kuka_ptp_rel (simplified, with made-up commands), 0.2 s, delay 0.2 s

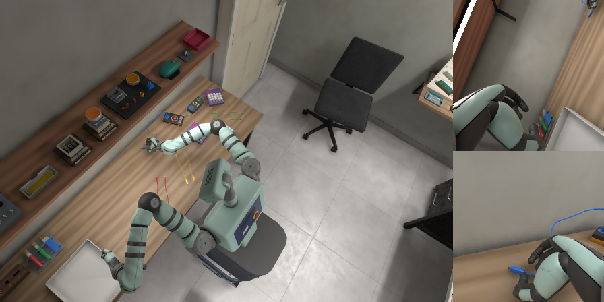R joints 104 46 -88 88 -163 65 -54, 734 -49 22, 44 56 -71, 79 -62 0, 11, tips 15 23 90, 14 56 91, 5 37 62. L joints 145 30 87 123 -22 -139 -82, 394 513 242, 38 24 -89, -92 23 -33, 14, tips 14 -21 90, 14 -58 91, 5 -36 62. Torso joints 99. Base. Camera 36 417 1533, 18 -44 -88, -82 -57 12

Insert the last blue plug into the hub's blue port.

R: PTP_REL {A1 -0.63, A2 -1.02, A3 -0.01, A4 -1.54, A5 -0.32, A6 -0.79, A7 0.25}
R: GRIP(6.3)
R: SET_thumb({thumb_x 0.0, thumb_y 4.2, thumb_z -1.0})
R: SET_index({index_x 1.1, index_y -3.4, index_z -0.8})
R: SET_middle({middle_x 0.0, middle_y -0.1, middle_z -3.1})
L: GRIP(14.1)
